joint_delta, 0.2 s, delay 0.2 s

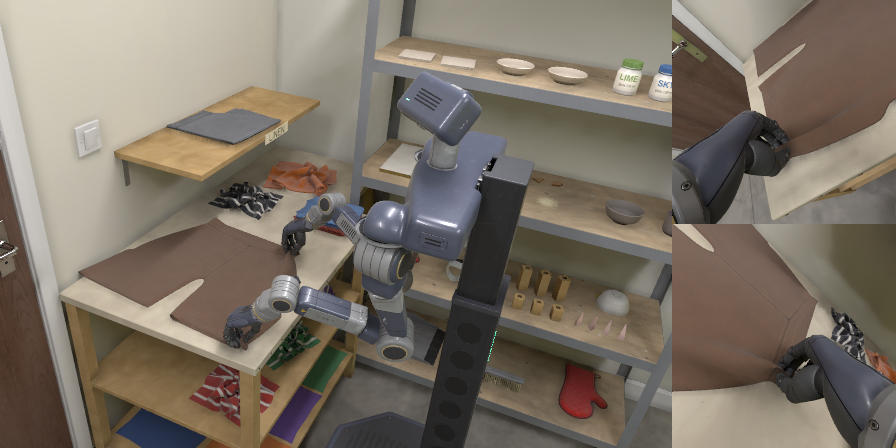R joints -58 24 75 104 -11 -74 -23, 494 -211 817, 1 0 -100, 100 -3 1, 0, tips 18 46 121, 23 63 126, 4 60 126, -13 54 122, -28 56 109. L joints 80 -16 -62 118 1 -76 -25, 412 217 816, 1 0 -100, -100 4 -1, 0, tips 16 -50 120, 21 -65 124, 4 -63 125, -13 -61 121, -28 -62 109. Torso joints 566. Base. Camera -183 1181 1837, 31 -80 -50, -91 -40 7

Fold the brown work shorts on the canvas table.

R504504495516495478498499t502524486i497478491m500488495r500499500l501499500 L503513484519498471519500t504478487i499515495m500511496r500500500l500499500 B500500500
